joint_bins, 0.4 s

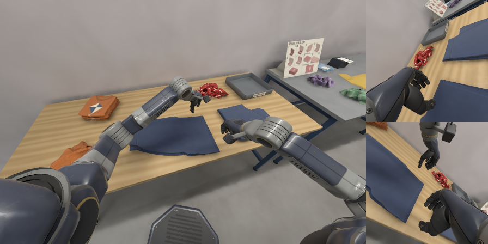R joints 57 68 -84 122 46 -75 39, 454 -139 967, 8 0 -100, 93 36 7, 39, tips 15 20 124, 21 74 125, 4 74 125, -12 75 122, -27 76 109. L joints 15 64 -58 76 37 -73 25, 626 21 967, 7 -3 -100, -93 36 -8, 39, tips 15 -20 124, 21 -74 125, 4 -74 125, -12 -75 122, -28 -76 110. Torso joints 572. Base. Head 9 49. Camera 111 11 1431, 65 10 -75, 15 -99 0

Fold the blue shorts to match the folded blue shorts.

131 132 120 105 172 162 55 105 128 128 128 128 128 128 128 128 128 128 128 128 128 128 128 113 131 128 100 129 140 124 105 128 128 128 128 128 128 128 128 128 128 128 128 128 128 128 127 128 128 128 128 128
